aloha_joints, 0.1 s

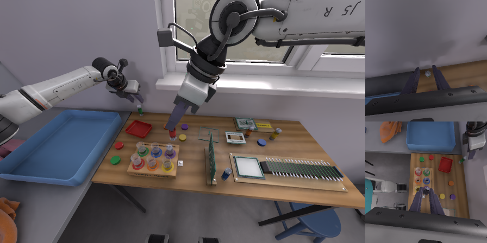R joints 121 23 -102 104 -60 61 -4, 405 47 237, 7 41 -91, 99 -17 0, 21. L joints 82 40 -80 72 -113 65 31, 700 280 106, 53 -3 -85, -6 -100 0, 43. Torso joints 276. Base. Camera 152 4 488, 72 3 -70, 5 -100 0
[1.435, 0.703, -1.388, 1.263, -1.977, 1.141, 0.540, 0.33, 2.119, 0.407, -1.772, 1.820, -1.046, 1.058, -0.069, 0.16, 0.276, 0.000, 0.000, 0.000]

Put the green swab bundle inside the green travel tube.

[1.435, 0.703, -1.388, 1.263, -1.976, 1.139, 0.539, 0.33, 2.118, 0.256, -1.771, 1.770, -1.069, 0.998, 0.027, 0.13, 0.276, 0.000, 0.000, 0.000]
